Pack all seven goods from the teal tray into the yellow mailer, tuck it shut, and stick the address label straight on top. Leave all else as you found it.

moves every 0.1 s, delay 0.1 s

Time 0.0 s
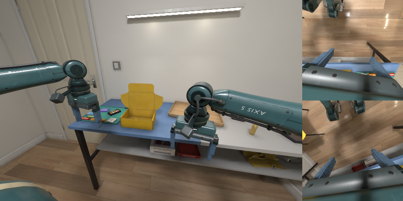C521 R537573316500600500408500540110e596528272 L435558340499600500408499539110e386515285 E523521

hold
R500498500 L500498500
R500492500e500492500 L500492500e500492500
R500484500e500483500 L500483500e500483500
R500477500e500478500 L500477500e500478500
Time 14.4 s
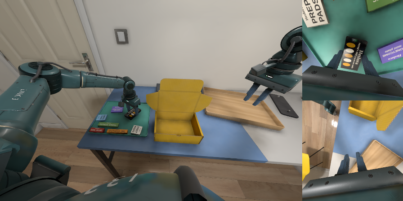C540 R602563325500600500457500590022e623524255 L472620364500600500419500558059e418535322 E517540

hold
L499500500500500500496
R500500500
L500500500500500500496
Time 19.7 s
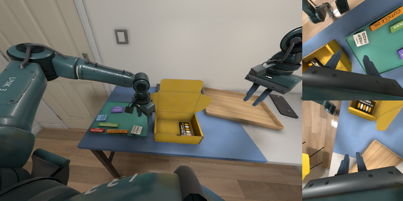C540 R602563325500600500457500590022e623524255 L485601338501600500442501582066e417523321 E517540

L458507529500526501500
L459507532501525500500
L461508532501522500500
L461508532500519501500e486506492
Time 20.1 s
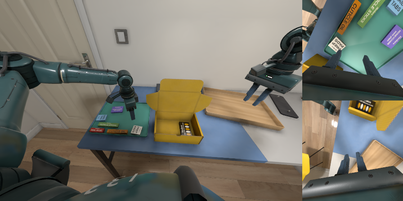C540 R602563325500600500457500590022e623524255 L467604352500600499474501597066e406527315 E517540

L462508533500515501500e490505494
L462508534501512500500e492505495
L462509534501508500500e495506497
L464508532501505500500e499505500
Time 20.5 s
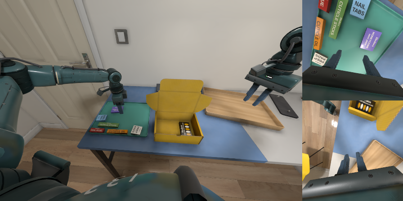C540 R602563325500600500457500590022e623524255 L452607364500600499489501599066e403530313 E517540

L472506525501504500500e500506501
L481505518e502504502
L490503509500501501500e502503502
Le501502501
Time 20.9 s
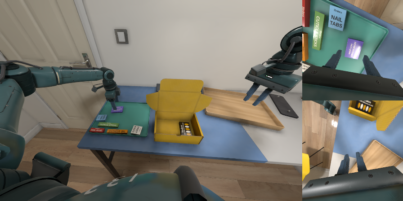C540 R602563325500600500457500590022e623524255 L443609373500600499493501600066e403532314 E517540

hold
hold
hold
L501507500
L501514500
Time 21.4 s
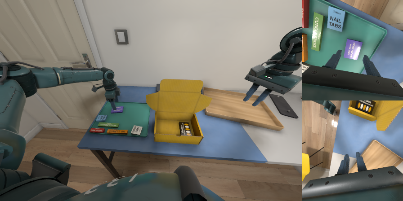C540 R602563325500600500457500590022e623524255 L443611373500600500493500600066e403533314 E517540

L501518500
L500519500501500500496
L500517500
L500514500500500500496
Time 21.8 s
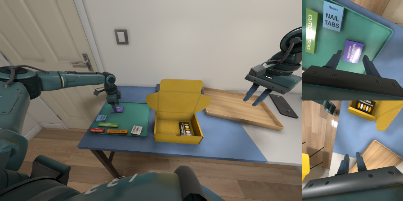C540 R602563325500600500457500590022e623524255 L443618373500600500493500600062e404536315 E517540

L501508499
L501503500500500500496
L500500500
L499500500500500500496
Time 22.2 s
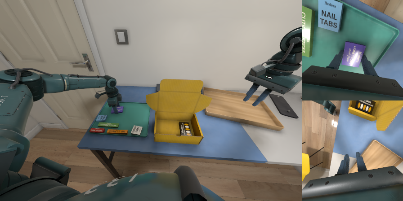C540 R602563325500600500457500590022e623524255 L444621373500600500493500600055e405537315 E517540

hold
L500500500
L500500500500500500506
hold
L500498500
L500488500e498492498
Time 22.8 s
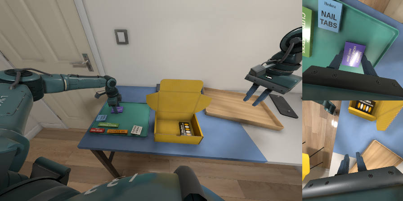C540 R602564325500600500457500590022e623524255 L443620372500600500493500600054e405537315 E517540

L503476499501498499500e495487496
L513470490500493500500
L524470481499488500500
L534476474500483500500
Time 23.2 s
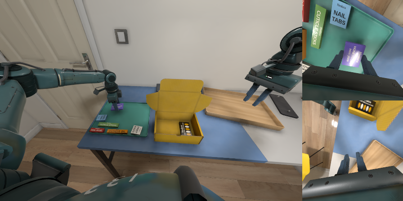C540 R602563325500600500457500590022e623524255 L449608368500600501483500599054e403531314 E517540

L540486469500479500500
L542491468499477500500e511489506
L543490468499476499500e515488508
L544490468499475499500e517490509
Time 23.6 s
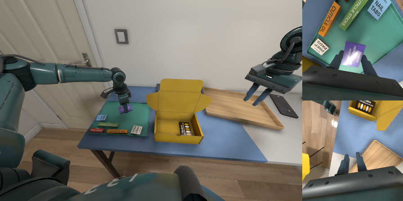C540 R602563325500600500457500590022e623524255 L470602353500600501447499585054e407526316 E517540

L544491470499474500500e521491511
L545490471499473500500e526489512
L546490472500472500500
L548492476500473499500
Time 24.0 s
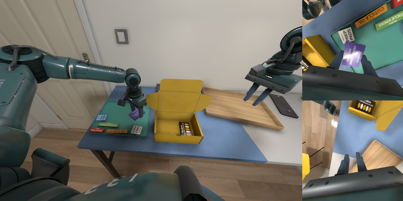C540 R602563325500600500457500590022e623524255 L487599342499600501421499561054e419522321 E517540

L550494481499475499500
L551496487499478500500e547494511
L553497492500480500500e549494508
L554497496500482499500e550500506
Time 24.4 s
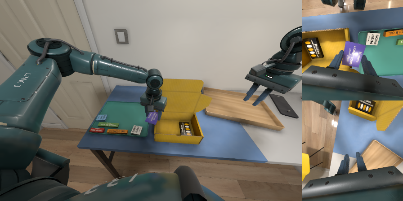C540 R602563325500600500457500590022e623524255 L510596335499600501405499531054e439519325 E517540

L552500497500483499500e549504503
L545509498500486499500e543506500
L535521498500489500500
L519534500500494500500
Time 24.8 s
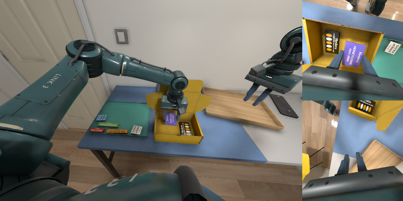C540 R602563325500600500457500590022e623524255 L531603334499600500400499508054e459523326 E517540

L505542501
L499539501
L499530500
L500521500
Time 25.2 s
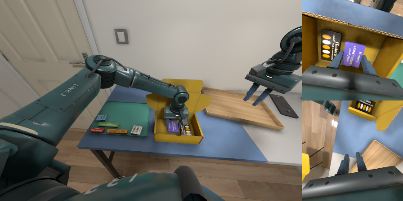C540 R602563325500600500457500590022e623524255 L531618334499600500400499508054e463533326 E517540

L500514500e503503499
L499507500e502500500
hold
hold
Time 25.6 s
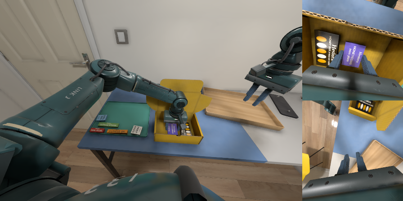C540 R602564325500600500457500590022e624524255 L531622334499600500400499508054e464536326 E517540

hold
L500500500
hold
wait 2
L500500500500500500510
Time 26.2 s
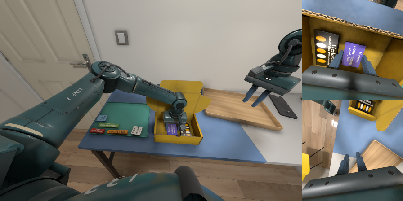C540 R602565325500600500457500590022e624524255 L531622334499600500400499508054e464536326 E517540

L500500500500500500506
hold
L500491500
L500479500
